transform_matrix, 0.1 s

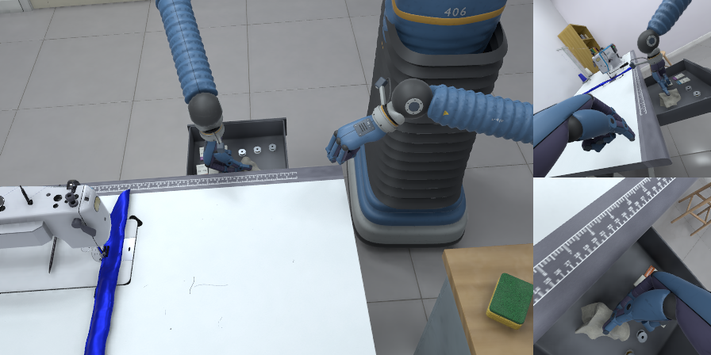R 425 -592 25, -5 68 -74, 6 -73 -68, 3, tips 16 20 145, 16 38 141, 7 38 69, -9 36 58. L 520 -330 181, -12 -24 -96, -42 89 -18, 0, tips 18 -44 142, 16 -55 145, 4 -35 76, -9 -32 66. Camera 1383 -429 1148, -64 -6 -77, -3 100 -5
right matrix: 0.997 0.059 -0.047 0.425 0.076 -0.733 0.676 -0.592 0.005 -0.678 -0.735 0.025; gripper: 0.003; thumb: 0.016 0.020 0.145; index: 0.016 0.038 0.141; middle: 0.007 0.038 0.069; ring: -0.009 0.036 0.058
left matrix: -0.902 -0.416 -0.117 0.520 -0.380 0.892 -0.245 -0.330 0.206 -0.176 -0.963 0.181; gripper: 0.000; thumb: 0.018 -0.044 0.142; index: 0.016 -0.055 0.145; middle: 0.004 -0.035 0.076; ring: -0.009 -0.032 0.066

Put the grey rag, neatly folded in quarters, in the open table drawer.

right matrix: 0.997 0.063 -0.043 0.426 0.076 -0.778 0.624 -0.604 0.006 -0.625 -0.781 0.020; gripper: 0.000; thumb: 0.016 0.032 0.145; index: 0.018 0.028 0.136; middle: 0.007 0.038 0.067
left matrix: -0.902 -0.416 -0.118 0.520 -0.380 0.892 -0.244 -0.330 0.206 -0.176 -0.963 0.180; thumb: 0.017 -0.035 0.140; index: 0.016 -0.052 0.143; middle: 0.004 -0.035 0.077; ring: -0.009 -0.032 0.067
